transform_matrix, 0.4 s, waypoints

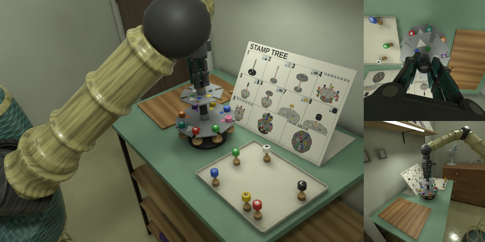R 698 -174 239, 0 0 -100, 45 89 0, 28. Base. Camera -14 -983 779, 51 67 -54, 73 -67 -15
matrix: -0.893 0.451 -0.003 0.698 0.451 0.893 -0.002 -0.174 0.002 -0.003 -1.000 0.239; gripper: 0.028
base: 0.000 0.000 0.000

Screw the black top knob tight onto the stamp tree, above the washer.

matrix: -0.459 0.888 -0.004 0.698 0.888 0.459 0.002 -0.175 0.004 -0.003 -1.000 0.239; gripper: 0.000
